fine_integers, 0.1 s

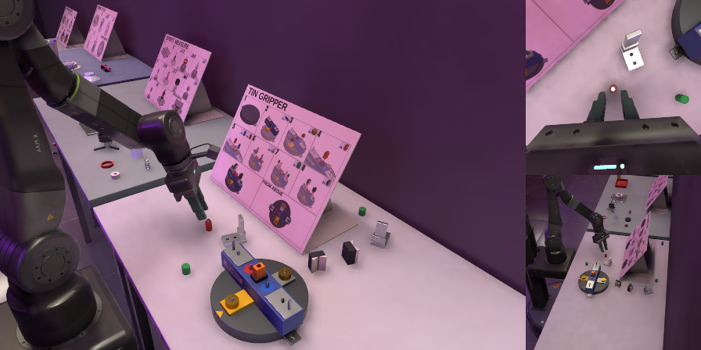R 410 -6 59, 24 -18 -96, -60 -80 0, 26. Base. Camera 59 -695 613, 53 68 -51, 79 -61 0
40956,-623,5903,28647,-9465,4336,2574,0,0,0

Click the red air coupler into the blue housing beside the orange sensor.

41127,-709,5395,28648,-9463,4338,2574,0,6,2
